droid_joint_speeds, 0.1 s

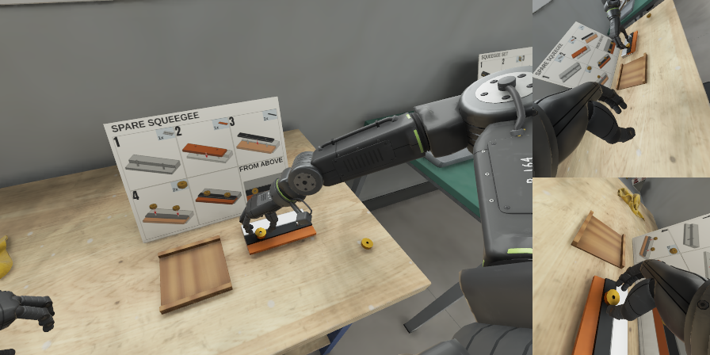R joints 112 47 -137 114 103 -20 -17, 458 -132 931, 0 -2 -100, 38 93 -1, 34, tips 13 16 105, 20 63 106, 5 63 106, -9 34 55, -19 34 49. L joints 119 100 -121 138 96 -57 -19, 342 271 1010, 0 0 -100, -57 82 0, 34, tips 12 -16 104, 20 -62 105, 5 -62 105, -8 -34 56, -18 -33 50. Torso joints 748. Base. Head -20 43. Camera 130 -26 1423, 69 -25 -68, -34 -94 0

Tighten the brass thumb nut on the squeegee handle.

[-0.63, -0.18, 0.85, -0.68, 0.84, -1.34, -2.14, 0.57, 0.000, 0.000, 0.000, 0.000, 0.000, 0.000, 0.000, 0.000, 0.000, 0.000, 0.000, 0.000, 0.000, 0.000, 0.000, 0.00, 0.01, 0.00, -0.01, 0.01, 0.00, -0.02, 0.58, 0.000, 0.000, 0.000, 0.000, 0.000, 0.000, 0.000, 0.000, 0.000, 0.000, 0.000, 0.000, 0.000, 0.000, 0.000, 0.000, 0.000, 0.000, 0.00, 0.00, 0.00]
